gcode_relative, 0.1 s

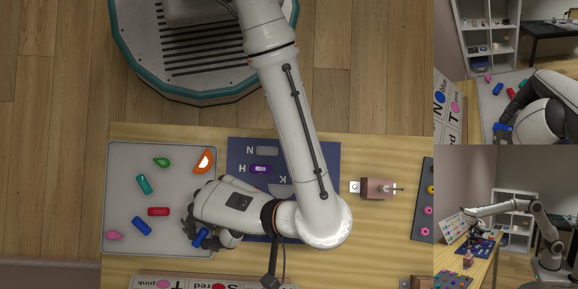R 686 -94 27, 38 -38 -84, -70 -71 0, 3, tips 22 48 176, 23 81 178, 10 64 89, -15 60 80, -31 59 72. Base. Camera 579 -42 1011, -7 1 -100, 15 99 0

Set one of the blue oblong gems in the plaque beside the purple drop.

G91 G1 X-0.2 Y0.0 Z4.4 A0.0 B0.0 C0.0 S0.0
